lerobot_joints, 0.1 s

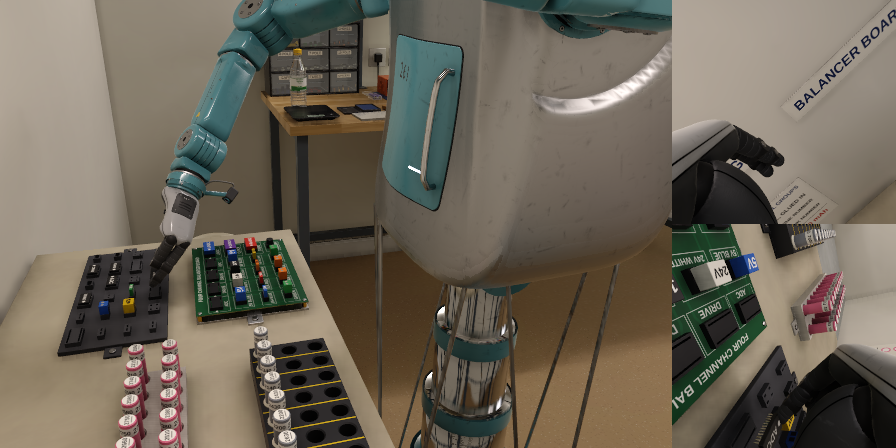R joints 76 47 -122 91 12 1 15, 476 -196 48, 53 0 -85, 0 100 0, 15, tips 15 25 124, 15 68 126, 7 43 66. L joints 99 -4 -56 72 48 -109 59, 517 -36 506, 0 0 -100, -100 0 0, 96, tips 15 12 123, 21 -106 124, 4 -106 125. Torso joints 445. Base. Camera 397 654 476, -23 -89 -39, -97 25 0
{"right_j1.pos": 76.1, "right_j2.pos": 46.8, "right_j3.pos": -122.2, "right_j4.pos": 90.7, "right_j5.pos": 12.3, "right_j6.pos": 1.1, "right_j7.pos": 15.1, "right_grip.pos": 16, "right_thumb_x.pos": 14.9, "right_thumb_y.pos": 25.3, "right_thumb_z.pos": 124.4, "right_index_x.pos": 14.9, "right_index_y.pos": 67.5, "right_index_z.pos": 125.6, "right_middle_x.pos": 6.8, "right_middle_y.pos": 43.4, "right_middle_z.pos": 66.1, "left_j1.pos": 99.2, "left_j2.pos": -3.5, "left_j3.pos": -56.0, "left_j4.pos": 72.5, "left_j5.pos": 47.7, "left_j6.pos": -109.4, "left_j7.pos": 59.0, "left_grip.pos": 100, "left_thumb_x.pos": 15.2, "left_thumb_y.pos": 12.0, "left_thumb_z.pos": 123.1, "left_index_x.pos": 21.2, "left_index_y.pos": -105.7, "left_index_z.pos": 124.2, "left_middle_x.pos": 4.1, "left_middle_y.pos": -106.2, "left_middle_z.pos": 125.3, "t1.pos": 444.9, "forward.pos": 0.0, "left.pos": 0.0, "turn_left.pos": 0.0}

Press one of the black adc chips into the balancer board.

{"right_j1.pos": 77.7, "right_j2.pos": 48.2, "right_j3.pos": -122.5, "right_j4.pos": 96.4, "right_j5.pos": 12.4, "right_j6.pos": -2.9, "right_j7.pos": 15.3, "right_grip.pos": 1, "right_thumb_x.pos": 15.4, "right_thumb_y.pos": 31.7, "right_thumb_z.pos": 123.3, "right_index_x.pos": 15.7, "right_index_y.pos": 60.9, "right_index_z.pos": 124.3, "right_middle_x.pos": 6.8, "right_middle_y.pos": 44.4, "right_middle_z.pos": 65.0, "left_j1.pos": 99.2, "left_j2.pos": -3.5, "left_j3.pos": -56.0, "left_j4.pos": 72.5, "left_j5.pos": 47.7, "left_j6.pos": -109.4, "left_j7.pos": 59.0, "left_grip.pos": 100, "left_thumb_x.pos": 15.2, "left_thumb_y.pos": 12.0, "left_thumb_z.pos": 123.1, "left_index_x.pos": 21.2, "left_index_y.pos": -105.7, "left_index_z.pos": 124.2, "left_middle_x.pos": 4.1, "left_middle_y.pos": -106.2, "left_middle_z.pos": 125.3, "t1.pos": 444.9, "forward.pos": 0.0, "left.pos": 0.0, "turn_left.pos": 0.0}
